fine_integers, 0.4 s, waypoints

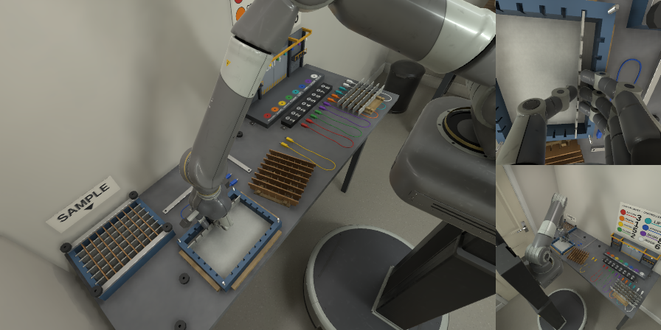R 520 353 844, 11 -1 -99, 99 -6 11, 2, tips 0 -14 176, 30 11 178, 0 11 178, -30 11 177. Base. Camera 165 565 1556, 43 -47 -77, -79 -61 -7
52041,35294,84429,22249,20929,1181,200,0,-1399,17570,3034,1126,17778,0,1131,17756,-3034,1132,17746,0,0,0

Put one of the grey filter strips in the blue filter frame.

52080,35294,84356,22256,20937,1160,1422,0,-1839,17577,3034,2017,17810,0,1917,17825,-3034,1937,17791,20,0,0
